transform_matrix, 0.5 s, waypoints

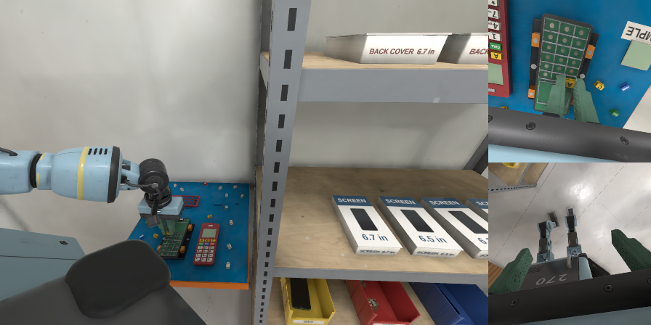R 263 -141 357, 0 0 -100, 0 -100 0, 110. L 322 497 48, -1 1 -100, -59 80 1, 13. Base. Head 39 32. Camera 151 56 547, 66 54 -52, 63 -78 0
right matrix: 1.000 0.001 -0.004 0.263 0.001 -1.000 -0.004 -0.141 -0.004 0.004 -1.000 0.357; gripper: 0.110
left matrix: -0.804 -0.594 -0.008 0.322 -0.594 0.804 0.009 0.497 0.001 0.012 -1.000 0.048; gripper: 0.013
base: 0.000 0.000 0.000
head: 0.681 0.550

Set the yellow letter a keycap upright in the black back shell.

right matrix: 1.000 0.001 -0.004 0.264 0.001 -1.000 -0.005 -0.141 -0.004 0.005 -1.000 0.358
left matrix: -0.804 -0.594 -0.008 0.322 -0.594 0.804 0.009 0.498 0.001 0.012 -1.000 0.041; gripper: 0.010
